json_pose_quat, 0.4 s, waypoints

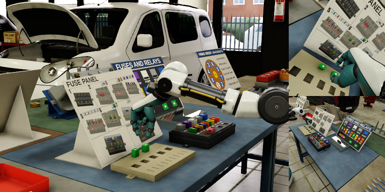R 683 -173 96, -1 0 -100, 98 -19 -1, 14, tips 15 26 124, 15 67 125, 6 43 75, -10 40 66, -22 39 60. Base. Camera 210 970 457, 37 -91 -19, -92 -38 1
{"arm": {"position": [0.683, -0.173, 0.096], "rotation": [0.002, -0.773, -0.635, 0.002], "gripper": 0.014, "thumb": [0.015, 0.026, 0.124], "index": [0.015, 0.067, 0.125], "middle": [0.006, 0.043, 0.075], "ring": [-0.010, 0.040, 0.066], "little": [-0.022, 0.039, 0.060]}, "base": [0.000, 0.000, 0.000]}

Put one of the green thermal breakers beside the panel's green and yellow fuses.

{"arm": {"position": [0.698, -0.147, 0.050], "rotation": [0.000, -0.773, -0.635, -0.001], "index": [0.015, 0.068, 0.125], "little": [-0.021, 0.039, 0.060]}}
